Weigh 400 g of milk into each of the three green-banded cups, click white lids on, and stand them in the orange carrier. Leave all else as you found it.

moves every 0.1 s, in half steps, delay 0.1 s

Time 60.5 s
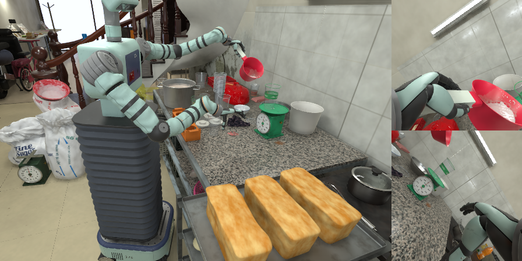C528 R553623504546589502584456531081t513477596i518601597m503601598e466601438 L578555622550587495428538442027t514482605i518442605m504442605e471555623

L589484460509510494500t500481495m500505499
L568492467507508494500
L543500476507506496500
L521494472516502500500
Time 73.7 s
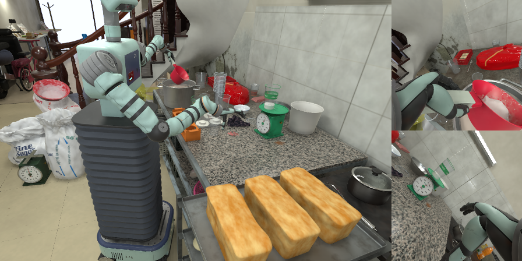C528 R553623505546589502584456531081t513477596i518601597m503601598e466601438 L455590717532594486466498406026t512481605i518442606m503442605e408573636

L496478499499502496500
L494462500498502492500
L500450494499502490500
L513442486499502490500
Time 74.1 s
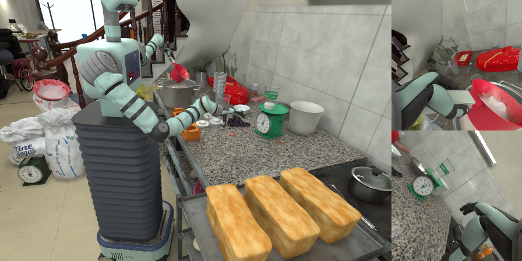C528 R553623505546589502584456531081t513477596i518601597m503601598e466601438 L454586717534593485465498406026t512481605i518443606m503442605e408571637

L535448470502506491500
L559458455504508493500
L572468446505508495500
L582474441505508495500
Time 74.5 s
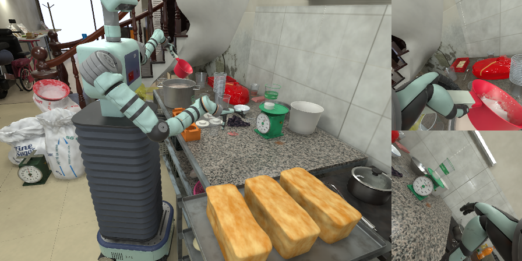C528 R553623504546589502584456531081t513477596i518601597m503601598e466601438 L462576712539591485462502408026t512481605i518442606m503442605e409570637

L585476438507510494500
L584478436507510494500
L582478437507510496500
L583476439507510496500
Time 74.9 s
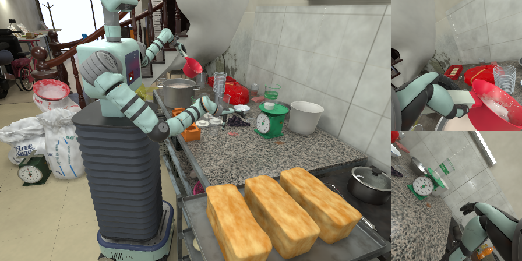C528 R553623505546589502584456531081t513477596i518601597m503601598e466601438 L482572699541591488456508410026t512481604i518443606m503442605e412573636

L585476438507510494500
L585478438507510494500
L582478437507510494500
L582478437507510494500
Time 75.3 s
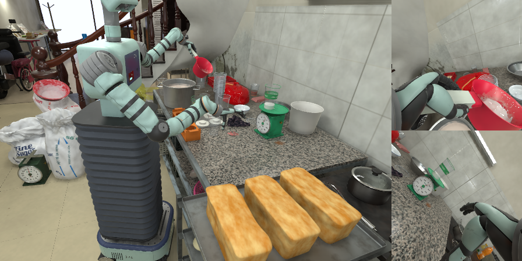C528 R553623505546589502584456531081t513477596i518601597m503601598e466601438 L498568688542590490451513414026t512481604i518443606m503442605e419573637

L582476437507510494500e549492499
L582478437507510494500
L582478435507510494500
L582480435507510494500
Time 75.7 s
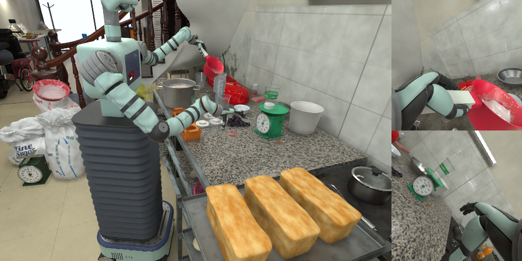C528 R553623505546589502584456531081t513477596i518601597m503601598e466600438 L520564673544590492445520419026t512481604i518443606m503442605e429570637

L582480435507510494500
L582478435507510494500
L581480433509510494500
L580480433509510494500
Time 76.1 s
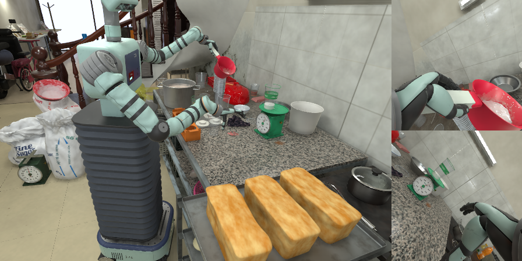C528 R553623505546589502584456531081t513477596i518601597m503601598e466601438 L539561659545589494440525424026t512481604i518443606m503442605e441566636

L580480433507510496500
L581482433507510494500
L581482433507510494500
L581482431509510494500
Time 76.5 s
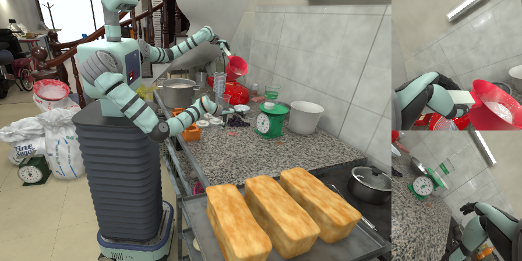C528 R553623505546589502584456531081t513477596i518601597m503601598e466601438 L558558645547588496435531431026t512481604i518443606m503442605e457564631

L581482431509510494500
L579482431507510494500
L579482431507510494500
L579484431509508494500
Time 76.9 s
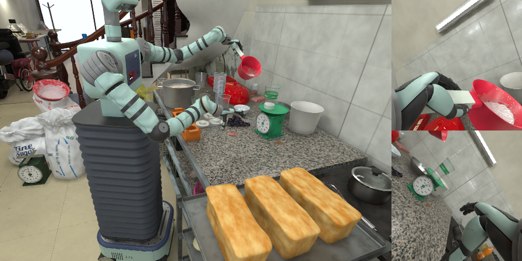C528 R553623504546589502584456531081t513477596i518601597m503601598e466601438 L576555631549587497431536437026t512481604i518443605m503442605e473561620

L577484432509508494500
L574484435509508494500
L556492448507508496500
L535500462507506496500
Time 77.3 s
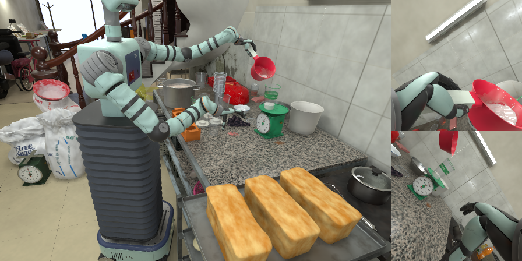C528 R553623504546589502584456531081t513477596i518601597m503601598e466601438 L594553617551586498428542444026t512481604i518443606m503442605e487556606

L520494466516502500500
L509484463526500503500
L504478460528500505500
L503480458526500505500
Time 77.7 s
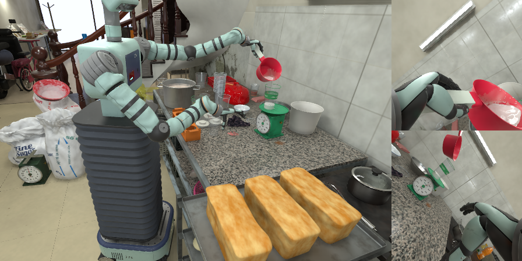C528 R553623505546589502584456531081t513477596i518601597m503601598e466601438 L601552610550586508426547451026t512481604i518443606m503442605e492553599

L504482462524500504500
L505482464524500504500
L503482464524500504500
L503484464521500503500t504481495i499514496m501505499
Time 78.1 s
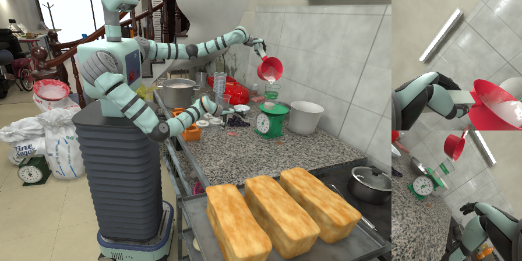C528 R553623504546589502584456531081t513477596i518601597m503601598e466601438 L603549602546585524424552461026t512481604i518443606m503442605e495550593

L501486467521500503500
L502486462522500505500
L502486462522500505500
L503490464522500505500
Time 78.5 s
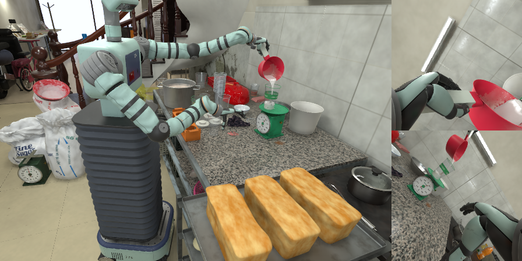C528 R553623505546589502584456531081t513477596i518601597m503601598e466601438 L604547595543582538422555470027t513481605i517443606m503442605e497547587

L500492477
hold
hold
hold
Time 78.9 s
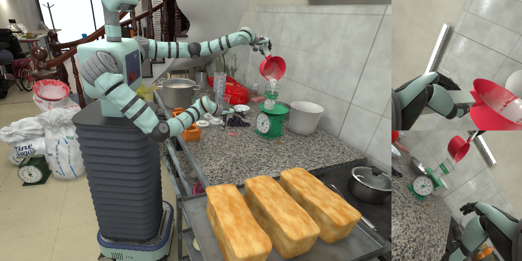C528 R553623504546589502584456531081t513477596i518601597m503601598e466601438 L605546590541578546421556475027t513481605i517443606m503442606e499546582

L496496499502500499500
hold
hold
Lt501481495
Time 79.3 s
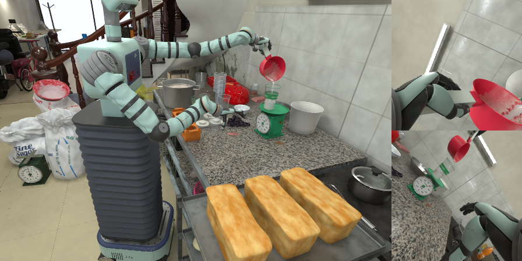C528 R553623505546589502584456531081t513477596i518601597m503601598e466601438 L605546591542578547421556476027t514481605i517442606m503442605e499546582

hold
hold
hold
hold
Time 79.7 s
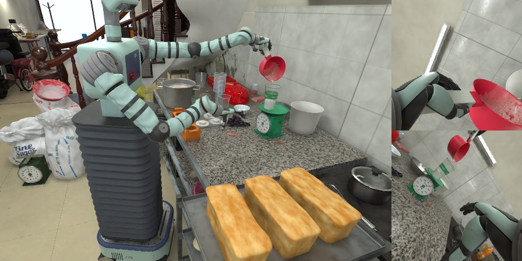C528 R553623504546589502584456531081t513477596i518601597m503601598e466601438 L605546591542578547421556476026t513481605i517443606m503442606e499546582

L492504525485498498500
L488506549472498495500
L482482540481498497500
L471460524492496500500
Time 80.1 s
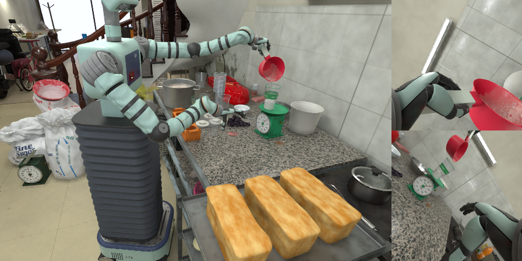C528 R553623504546589502584456531081t513477596i518601597m503601598e466601438 L604547596542582538422555469026t513481605i517443606m503442606e498547586

L439472527494492502500e480520549
L406496537493488504500e464550574
L391512548491486506500
L386518553489486507500
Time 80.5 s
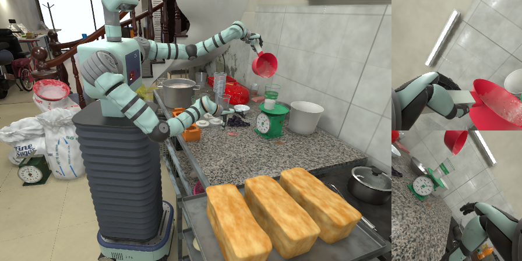C528 R553623504546589502584456531081t513477596i518601597m503601598e466601438 L592543603540585535424552461026t513481605i517443606m503442606e493552598

L386522553489484507500
L387520551490484509500e450552546
L387520551490484509500e449546542
L388520553490482509500e451546534
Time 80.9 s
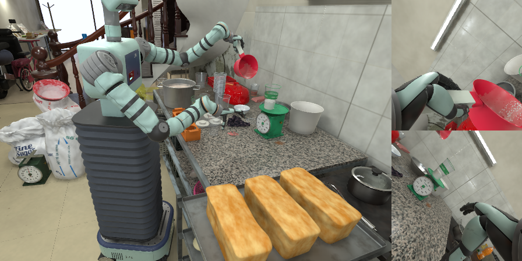C528 R553623505546589502584456531081t513477596i518601597m503601598e466601438 L567548615533589532426545450026t513481605i517443606m503442606e481566611

L391520556490482509500e451544527
L394520559490484509500m501506498e452542521
L397520565490484509500e451538519
L400520568490484509500e451534517
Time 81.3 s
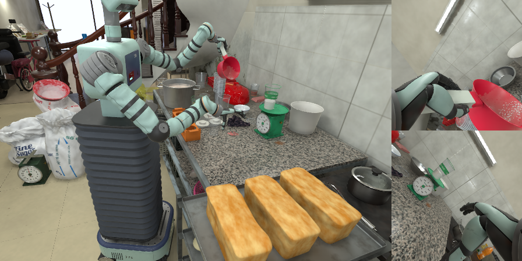C528 R553623504546589502584456531081t513477596i518601597m503601598e466601438 L543554627525593528431537438026t513481605i517443606m503442606e469576618

L406520573490484509500e452530515
L407520577490482509500e452526515
L410520580490482509500e451520517
L412520583490484509500e449514518
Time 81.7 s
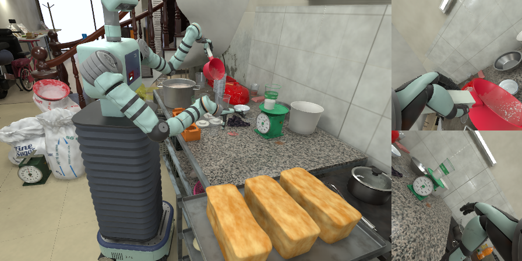C528 R553623505546589502584456531081t513477596i518601597m503601598e466601438 L522559643518596522437528428026t513481605i517443606m504442606e457583622

L417520586490484509500e449508520
L419520592490484509500
L422520595489484507500
L425520599491484506500
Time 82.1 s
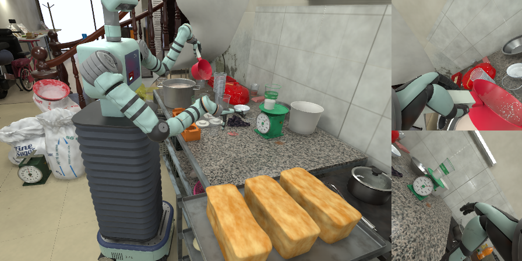C528 R553623504546589502584456531081t513477596i518601597m503601598e466601438 L503564663510598516444519419026t513481605i517443606m504442606e445585626

L427520600491484506500
L428520602491482506500
L428520602491484506500
L430522601492484508500
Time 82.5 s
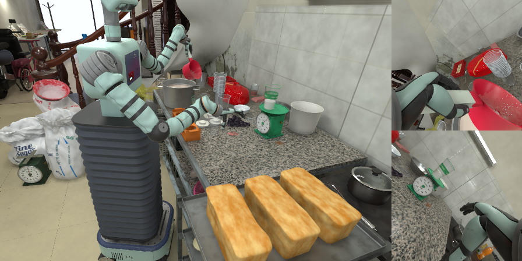C528 R553623505546589502584456531081t513477596i518601597m503601598e466601438 L487569685504600508454509412026t513481605i517443606m504442606e436582631

L438530593494486508500
L449538580496488509500
L464552559499488511500
L483566538502492514500
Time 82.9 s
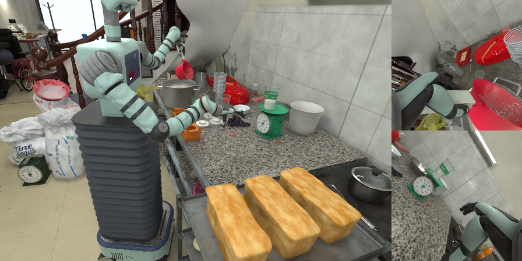C528 R553623505546589502584456531081t513477596i518601597m503601598e466601438 L474576705497600501462500407026t513481605i517443606m504442606e430575635

L502580516504496515500
L513588501506498515500
L508588498
L499580498
